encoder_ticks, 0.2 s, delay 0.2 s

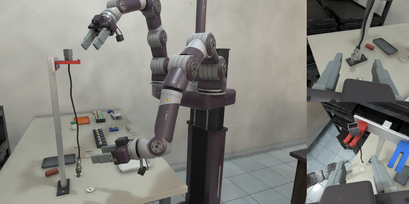R joints -23 16 -6 97 4 28 -5, 548 27 556, 63 30 -72, 44 -90 0, 49. L joints 18 54 54 50 -76 -68 22, 581 149 178, 62 -75 -26, -77 -64 0, 58. Torso joints 840. Base. Camera 810 797 513, -56 -80 -22, -82 58 0
1785,2231,1984,3154,2092,2366,1987,49,2255,2663,2660,2620,1189,1270,2295,58,840,0,0,2048

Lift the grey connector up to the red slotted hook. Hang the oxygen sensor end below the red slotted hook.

done
